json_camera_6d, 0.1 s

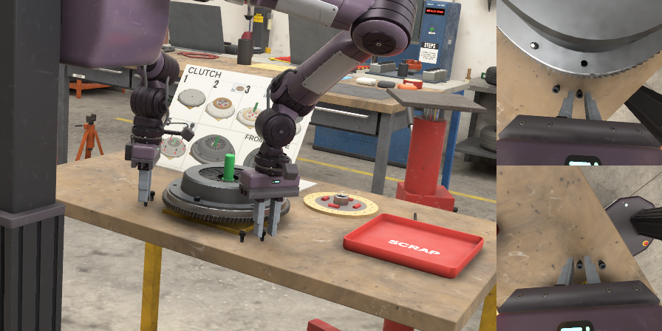R 34 128 1428, -9 97 24, -89 3 -45, 20. L -230 64 1586, -9 97 24, -3 24 -97, 20. Base. Camera 1296, 9 -97 -24
{"right": {"position": [0.034, 0.128, 1.428], "rotation": [0.442, 0.256, -0.859, -0.893, 0.032, -0.450], "gripper": 0.020}, "left": {"position": [-0.230, 0.064, 1.586], "rotation": [0.995, 0.096, -0.006, -0.029, 0.241, -0.970], "gripper": 0.020}, "base": [0.000, 0.000, 0.000]}

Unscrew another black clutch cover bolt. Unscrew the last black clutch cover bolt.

{"right": {"position": [0.034, 0.124, 1.428], "rotation": [0.443, 0.256, -0.859, -0.892, 0.033, -0.450], "gripper": 0.020}, "left": {"position": [-0.230, 0.063, 1.585], "rotation": [0.995, 0.095, -0.007, -0.030, 0.241, -0.970], "gripper": 0.027}, "base": [0.000, 0.000, 0.000]}
